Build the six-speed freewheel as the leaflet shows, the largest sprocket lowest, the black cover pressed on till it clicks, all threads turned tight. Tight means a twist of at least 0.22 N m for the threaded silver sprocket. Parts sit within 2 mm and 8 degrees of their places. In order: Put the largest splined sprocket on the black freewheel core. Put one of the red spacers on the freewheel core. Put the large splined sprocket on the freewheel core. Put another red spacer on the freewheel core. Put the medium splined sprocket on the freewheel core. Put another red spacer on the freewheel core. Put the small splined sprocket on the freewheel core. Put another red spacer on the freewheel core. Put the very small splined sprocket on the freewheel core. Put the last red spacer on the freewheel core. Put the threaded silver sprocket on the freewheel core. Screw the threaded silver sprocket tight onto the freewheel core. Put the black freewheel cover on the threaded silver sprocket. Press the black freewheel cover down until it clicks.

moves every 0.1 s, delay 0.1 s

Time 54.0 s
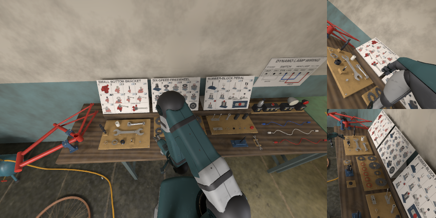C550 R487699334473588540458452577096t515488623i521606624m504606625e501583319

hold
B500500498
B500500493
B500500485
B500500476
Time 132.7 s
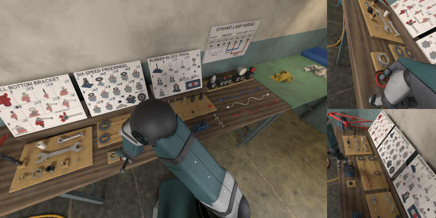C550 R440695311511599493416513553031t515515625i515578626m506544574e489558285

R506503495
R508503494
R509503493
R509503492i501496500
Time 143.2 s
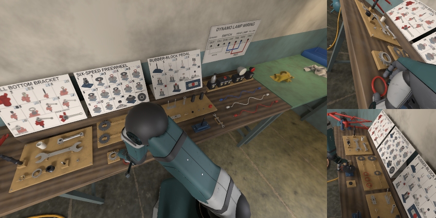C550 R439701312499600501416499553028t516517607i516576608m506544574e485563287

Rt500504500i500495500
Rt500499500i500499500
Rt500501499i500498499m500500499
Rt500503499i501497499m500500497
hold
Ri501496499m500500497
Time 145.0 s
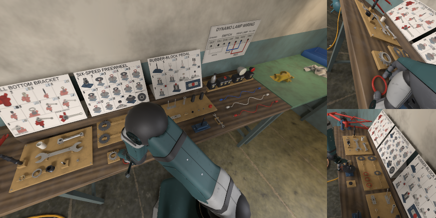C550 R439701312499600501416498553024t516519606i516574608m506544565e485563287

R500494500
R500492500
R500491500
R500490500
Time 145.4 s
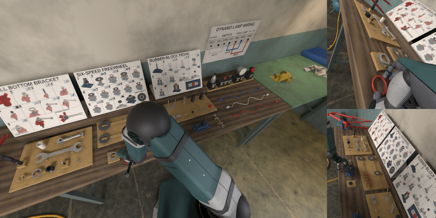C550 R439698312499600501416499553024t516519607i516574608m506544565e486562286

R501490500
R501491500
R500491500
R500490500
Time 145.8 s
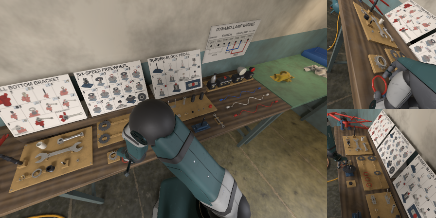C550 R439694312499600501416499553024t516519607i516574608m506544565e489558284

R500489500
R500493500
hold
hold
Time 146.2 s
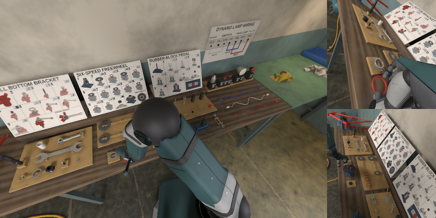C550 R439691312499600501416499553024t516519607i516574608m506544565e491556283

hold
R499495498
R498490497
R499485498
R501479500
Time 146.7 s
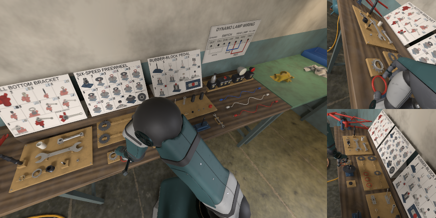C550 R439689311499600501415499553024t516519607i516574608m506544565e492554282

R503471503500501500500
R507466509500503500500
R515475522500507500500
R522487534500510500500
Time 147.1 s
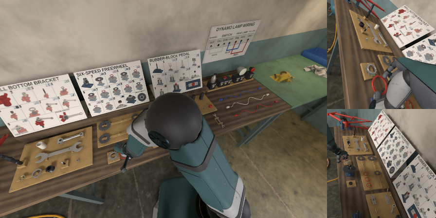C550 R441676314498600501417498556024t517519606i516574608m506544565e503546278

R523497536500511500500
R521501531500509500500
R515507521500506500500
R509512513500503500500
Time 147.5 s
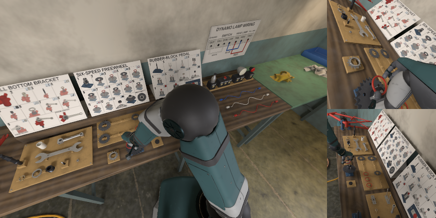C550 R449675326498600500425498566024t516519606i516574608m506544565e506545281

R504512507
R502510502
hold
R501502500500500500500
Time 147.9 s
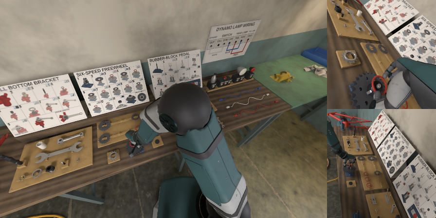C550 R451679329498600501427498568024t516519606i516574608m506544565e504548285

hold
hold
R500502501
R500504501
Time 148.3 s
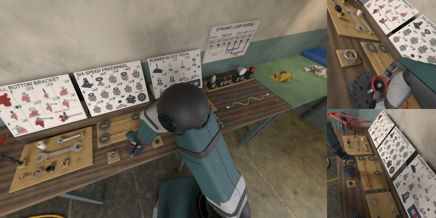C550 R451680329498600501427498568024t517519606i516574608m506544565e504548286

R500505500
R501505500
R501504500
R500503500
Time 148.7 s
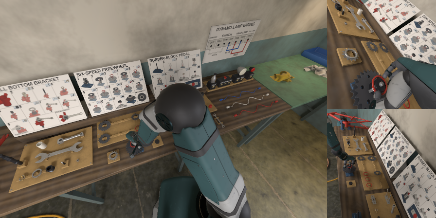C550 R451682329498600501427498569024t516519606i516574608m506544565e503550287

R500502500
R500502500
R500502500
R500502500
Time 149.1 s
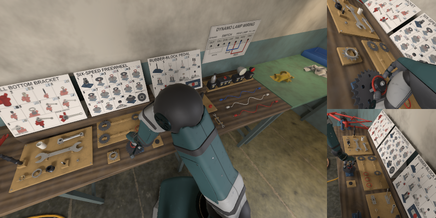C550 R451683329498600501427498568024t516519606i516574608m506544565e502550288

R500503500
R500505500
R500506500
R500507501
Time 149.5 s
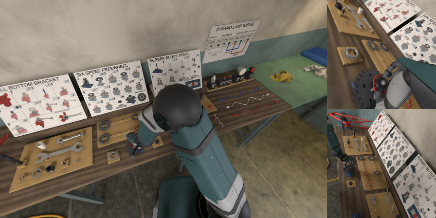C550 R451684329498600501427498568024t516519606i516574608m506544565e501551288

R500505501
R500501500501500501500
hold
R500500500500500500500
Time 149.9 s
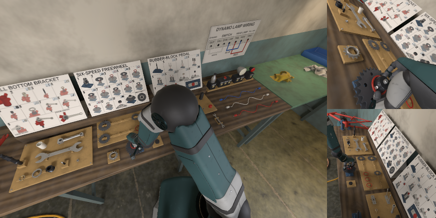C550 R451686329498600501427497568024t517519607i516574608m506544565e500552289

Rt499502500m500501499
Rt500501500i500499500m500500499
Rt500499500i500501500m500499500
Rt499497501i499504500m500499501
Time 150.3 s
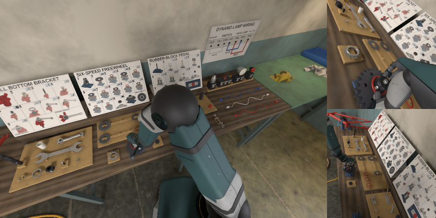C550 R451686329498600501427498568025t516519607i516574608m506544564e500552289

Rt499495503i499506501
Rt499494504i499507504m500500504
Ri499504504m500500506
Rm500500506
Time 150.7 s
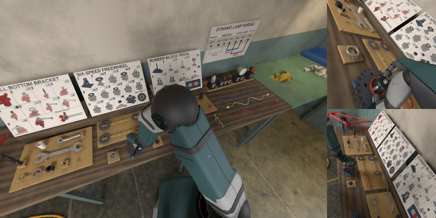C550 R451686329498600501427498568033t515514610i515581610m506543567e500552289

Rm500500505
hold
Rm500501504
Rm500501504
Rm500501504
R500500500
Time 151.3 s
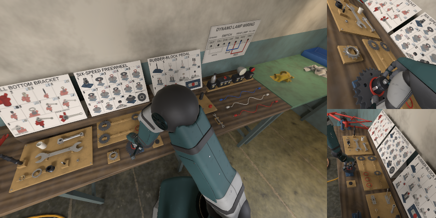C550 R451685329498600501427498568035t515512611i515581612m506543573e501552289

R500496500
R500492500m500501503
R500487500m500500501
R500485500m500500499
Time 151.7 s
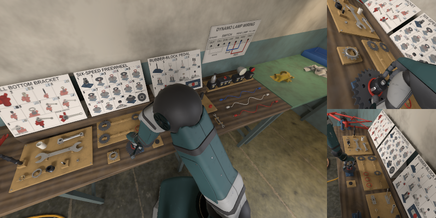C550 R451683329498600501427498568035t515512611i515581612m506544576e502551288

R500487500m500500498
R499490500
R500494500
hold
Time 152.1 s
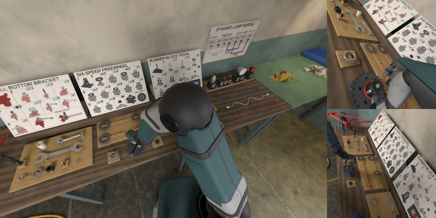C550 R451678329498600501427498568035t515512611i515581612m506544575e505548285

R500500500
hold
hold
Rt501498503i500503504
Rt501492509i499511510
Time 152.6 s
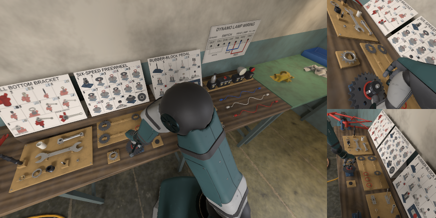C550 R451678329498600501427498568035t515512611i515581612m506544575e505547285

Rt500484512i500519511
Rt500480509i501517508
Rt499484503
Rt501492500i501505500
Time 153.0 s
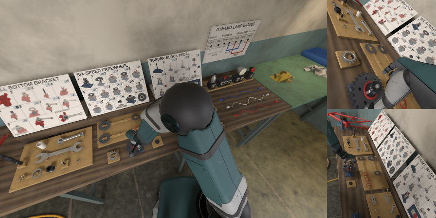C550 R451678329498600501427498568065t516493624i515603624m506544575e505547285

Rt499496499
hold
Rt499499500
hold
R500499500
R500494500
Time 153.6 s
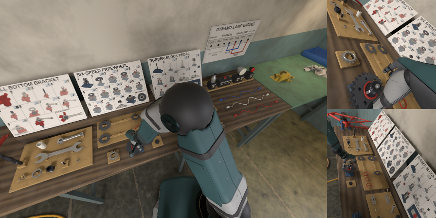C550 R451678329498600501427498568072t515487623i515606624m506544575e505547285

R499488501
R492487505500498499500
R482489511501496498500
R471494517503494497500
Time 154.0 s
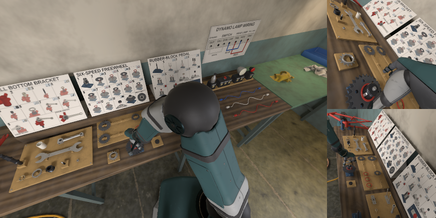C550 R449674331498600501426498568072t515488623i515606624m506544575e507546283

R463498521504492497500
R459500523504491497500
R458501525505491497500
R459504525505491497500
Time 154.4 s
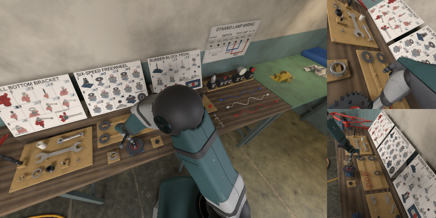C550 R433672341503600507418499558072t515488623i515606624m506544575e498553288

R459508524505491497500
R460512523505491498500
R461515523505492498500
R462517523505492498500
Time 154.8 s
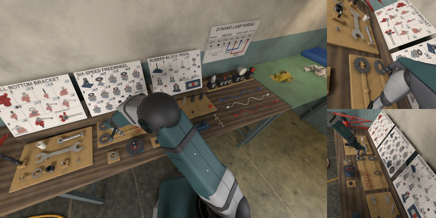C550 R418676350507599513412500547072t515488623i515606624m506544575e491562293

R462517523505492498500
R463517523504494499500
R465516521
R472513518501499501500
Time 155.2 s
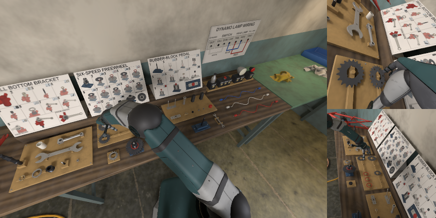C550 R402683360509598520407501538072t515488623i515606624m506544575e481578299

R478510514
R484507510
R488505507
R493503505
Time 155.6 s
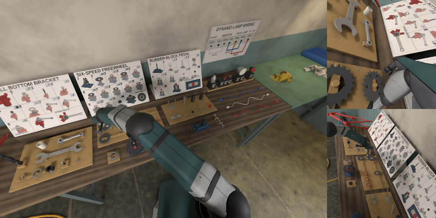C550 R392687367508598520407500537072t515488623i515606624m506544575e477592302

hold
hold
hold
hold
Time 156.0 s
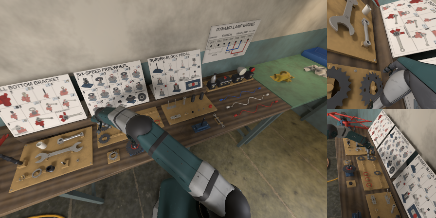C550 R390688368508598521407499537072t515488623i515606624m506544575e476595302

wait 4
R499505502
R499511505501500500500
R499513505
R499511503
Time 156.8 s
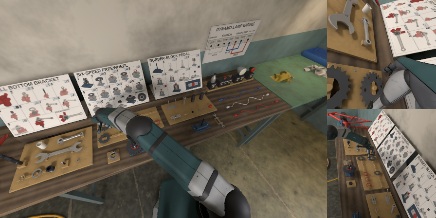C550 R389690369508597521407499537072t515488623i515606624m506544575e475598303

R500508501
R500507500
hold
hold
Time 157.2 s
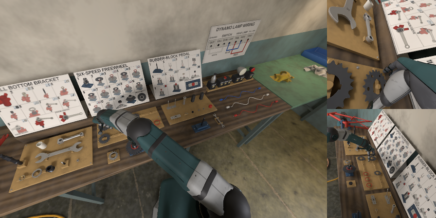C550 R389694370508597521407499537072t515488623i515606624m506544575e475601303

hold
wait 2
Rt500506502i500490502
hold
Rt500506501i500491501
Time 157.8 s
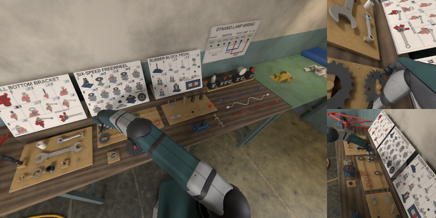C550 R389695370508597521407499537067t515490624i515600625m506544575e475601303

Rt500505500i500495500
Ri500496500
Rt500501500
Rt500506502i500491502m500500497
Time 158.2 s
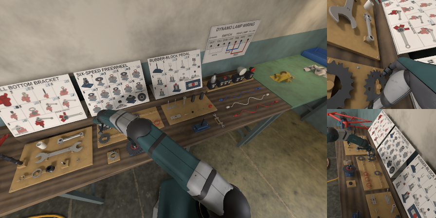C550 R389695370508597521407499537060t515494624i515595625m506544575e475601303

Rt500513503i500485501
Rt501516503i501484501m500500497
Rm500500497
Rm500500497
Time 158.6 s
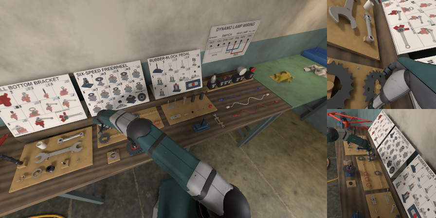C550 R389694370507597521407499537058t515495625i515592626m506544571e475601303

Rt500515502m500500497
Rm500500497
R500500500
R500495500m500500497
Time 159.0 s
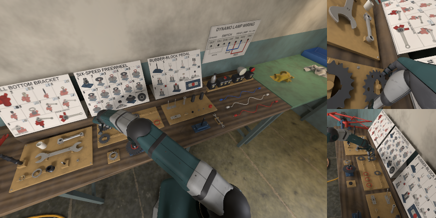C550 R389694370507597522407499537058t515495625i515593626m506544568e475601303

R502490499
R506485496i500485501m500500497
R512483492
R521480486499501500500
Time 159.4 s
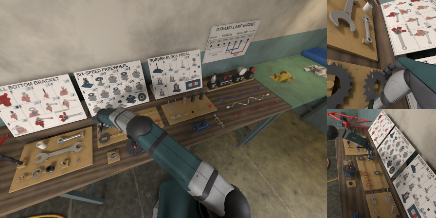C550 R392689368507597522407499537058t515495625i515593626m506544564e477594302

R529477481m500501499
R534475477499501499500
R537474475498501499500
R539476475498502499500
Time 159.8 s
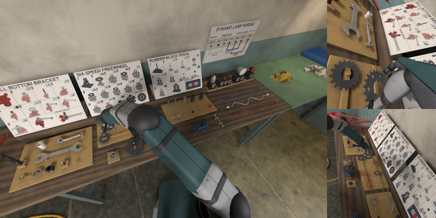C550 R403681360508598521407499538058t515495625i515593626m506545563e482578299

R541479474
R542485472499501499500
R543492471499501499500
R544498472498502499500
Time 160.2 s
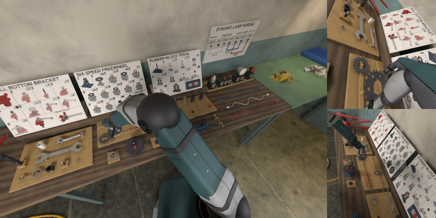C550 R421673348508598520408500540059t515495625i515593626m506545563e492560291

R544502472498502499500
R543503472498502499500
R540503474
R533502479499501499500
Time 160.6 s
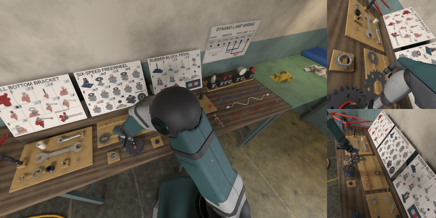C550 R441674335509598518410501543059t515495625i515593626m506545563e502549284

R525502484499501499500
R518501489
R513501492
R507500496
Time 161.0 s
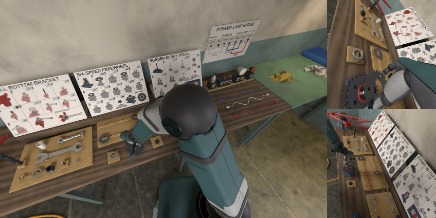C550 R449674329510598517410501543059t515495625i515593626m506545563e506546282

hold
R500500500499501500500
hold
R500500500500500500500
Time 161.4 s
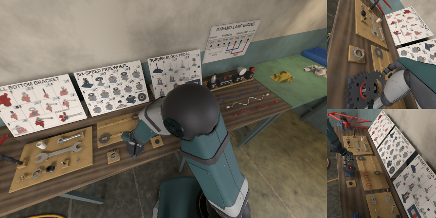C550 R450674329510598516410502544059t515495625i515593626m506545563e506545281

hold
R500504500502498499500
R500508500503496499500t499514502
R500509499504496499500
R500507499503497500500
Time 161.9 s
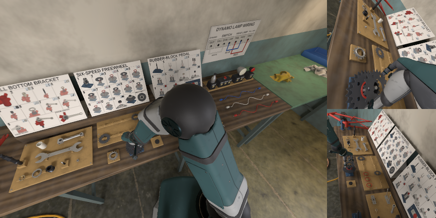C550 R450676329510598520409501541059t515495625i515593626m506545563e504547283

R500505500
R500504500
R500502500
R500502499
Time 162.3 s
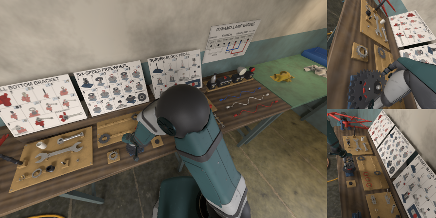C550 R450679329510597522408501539059t514495625i515593626m506545563e503548284

R501502499
R501503499
R500504500
R500504500
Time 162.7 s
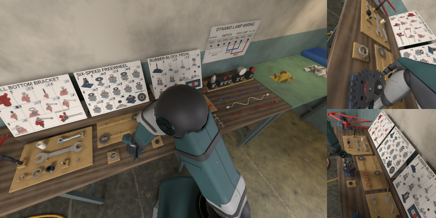C550 R450680329510597522408501539059t514495625i515592626m506545563e503549284

hold
hold
R500500500t501514503i501486501
Rt500507502i500493501
